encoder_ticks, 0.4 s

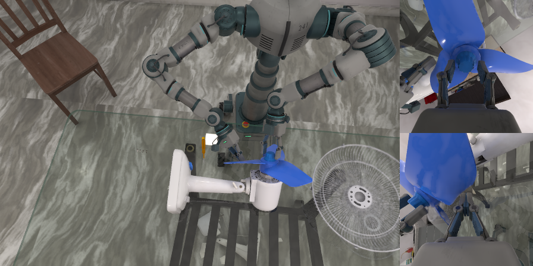R joints 65 60 -88 117 -157 25 -70, 534 -142 124, 66 56 -50, 0 -67 -75, 0. L joints 126 -1 -130 108 -115 55 -102, 529 -38 208, 67 -1 -74, 50 74 45, 49. Torso joints 340. Base. Camera 939 -269 1204, -44 -5 -90, -5 100 -2
2790,2726,1051,3383,265,2338,1257,0,3486,2035,565,3273,741,2678,887,49,340,0,0,2048

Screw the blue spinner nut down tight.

2792,2726,1050,3384,268,2339,1256,0,3440,2074,612,3275,714,2730,1205,49,339,0,0,2048
